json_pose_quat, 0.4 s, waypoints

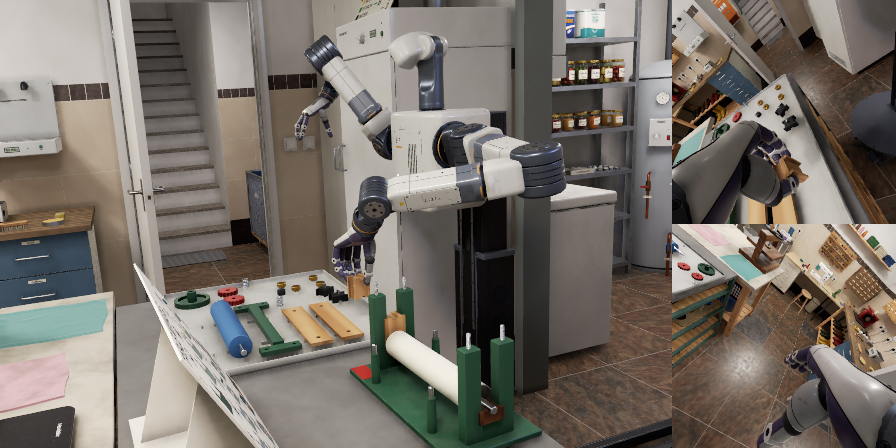R 194 -596 379, 0 0 -100, 100 0 0, 96, tips 15 -12 123, 21 106 124, 4 106 125, -13 107 122, -28 104 102. L 411 286 105, 0 0 -100, -11 99 0, 23, tips 17 -27 124, 20 -66 125, 4 -65 125, -13 -63 122, -27 -63 109. Base. Camera 914 1488 501, -34 -92 -20, -93 36 -6
{"right": {"position": [0.194, -0.596, 0.379], "rotation": [0.000, -0.707, -0.707, 0.000], "gripper": 0.096, "thumb": [0.015, -0.012, 0.123], "index": [0.021, 0.106, 0.124], "middle": [0.004, 0.106, 0.125], "ring": [-0.013, 0.107, 0.122], "little": [-0.028, 0.104, 0.102]}, "left": {"position": [0.411, 0.286, 0.105], "rotation": [0.000, 0.054, -0.999, -0.002], "gripper": 0.023, "thumb": [0.017, -0.027, 0.124], "index": [0.020, -0.066, 0.125], "middle": [0.004, -0.065, 0.125], "ring": [-0.013, -0.063, 0.122], "little": [-0.027, -0.063, 0.109]}, "base": [0.000, 0.000, 0.000]}

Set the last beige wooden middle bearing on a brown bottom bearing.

{"right": {"position": [0.193, -0.596, 0.379]}, "left": {"position": [0.420, 0.385, 0.179], "rotation": [0.001, 0.325, -0.946, 0.000], "gripper": 0.008, "thumb": [0.016, -0.048, 0.117], "index": [0.020, -0.054, 0.122], "middle": [0.004, -0.061, 0.123], "ring": [-0.012, -0.059, 0.121], "little": [-0.027, -0.064, 0.109]}}
